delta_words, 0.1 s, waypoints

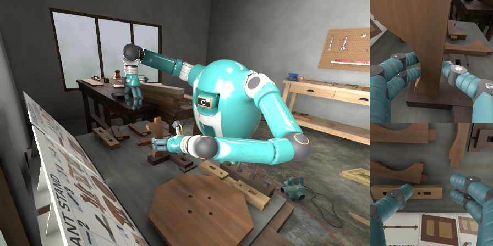R -238 249 842, -3 100 -4, 72 -1 -70, 49, tips 0 -33 145, 12 32 147, -12 33 147. L -80 337 653, -69 28 67, 71 3 71, 24, tips 0 20 144, 12 -21 146, -12 -21 146. Base. Camera 1248, 2 36 93, 100 -5 0

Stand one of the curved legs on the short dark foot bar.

R right 53 down 28 near 3 tipnear 3 cw 2 tipleft 1 close 9t500505500i500495500m500495500 L right 1 down 2 tipaway 0 open 4t500503500i500497500m500497500 B500499500
